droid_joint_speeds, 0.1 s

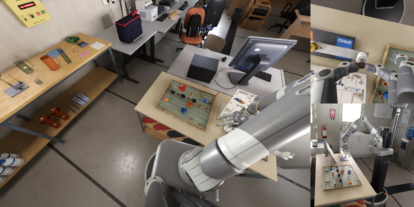R joints 43 38 5 110 -21 43 -127, 434 -325 153, -8 0 -100, 11 99 0, 13, tips 0 -19 158, 30 95 176, 0 16 160, -30 99 175. Torso joints 870. Base. Camera 7 174 926, 52 14 -85, 25 -97 0

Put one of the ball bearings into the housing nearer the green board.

[0.00, 0.06, 0.00, 0.00, 0.01, -0.06, 0.03, 1.00, 0.000, 0.000, 0.000, 0.000, 0.000, 0.000, 0.000, 0.000, 0.000, 0.000, 0.000, 0.000, 0.000, 0.000, 0.000, 0.00]
